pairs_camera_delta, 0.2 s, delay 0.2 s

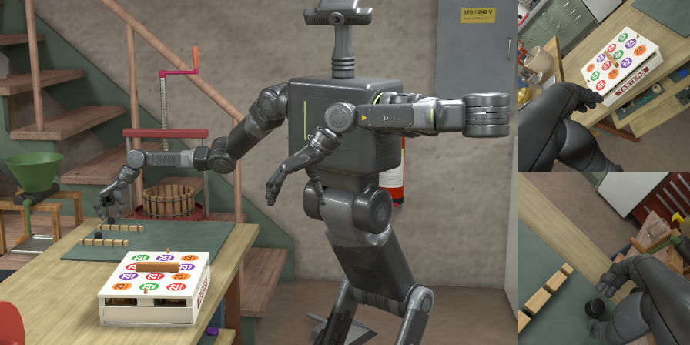R -508 149 2456, 2 97 23, -100 2 1, 37, tips 15 20 125, 24 73 125, 6 73 125, -10 40 66, -21 39 60. L 90 63 1666, 2 97 23, 98 2 -17, 96, tips 15 12 123, 21 -106 124, 4 -106 125, -13 -107 122, -28 -104 102. Base. Camera 740, -2 -97 -23

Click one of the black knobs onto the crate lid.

R: position x=+0 y=+10 z=+2 rotation rx=+0.0 ry=+0.0 rz=+0.1 grip=-1 thumb thumb_x=+0 thumb_y=+0 thumb_z=+0 middle middle_x=+0 middle_y=+0 middle_z=+0 little little_x=+1 little_y=-1 little_z=-1 | L: position x=+0 y=+0 z=+0 rotation rx=+0.1 ry=+0.0 rz=+0.0 | base forward=+0 left=+0 turn_left=+0.0
